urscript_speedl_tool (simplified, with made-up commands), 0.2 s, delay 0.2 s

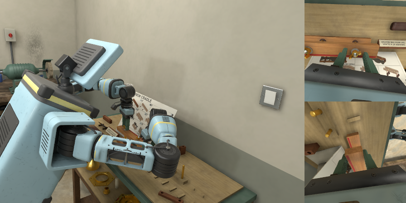R 18 595 1077, -18 95 25, -81 0 -59, 44. L -118 566 1262, -1 100 -1, -43 1 90, 46. Base. Camera 1487, 2 30 95, 100 -7 0

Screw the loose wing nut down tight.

right: speedl(in_tool([0.000, 0.000, 0.000, 0.00, 0.00, 0.00]), a=5)
right: rq_move(177)
left: speedl(in_tool([0.000, 0.001, 0.002, 0.01, 0.04, -2.25]), a=5)
left: rq_move(148)
set_base([0.000, 0.000, 0.00])
